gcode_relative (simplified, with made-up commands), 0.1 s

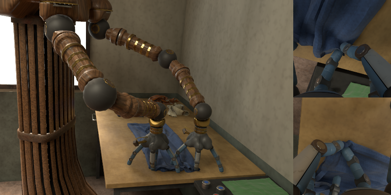R 525 -175 819, 0 1 -100, 1 100 1, 0, tips 0 -9 179, 119 0 176, 0 11 177, -119 0 176. L 728 -112 823, 0 0 -100, 1 100 0, 0, tips 0 8 180, 116 0 176, 0 -11 180, -120 0 176. Base. Camera 669 -1361 1484, -16 95 -26, 98 18 7

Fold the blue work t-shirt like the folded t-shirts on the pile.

T1 G91 G1 X-0.6 Y0.6 Z1.7 A0.0 B0.0 C0.0 S0.0
T1 M100 (index) -2.1 0.0 -0.2
T2 G91 G1 X0.7 Y0.2 Z2.8
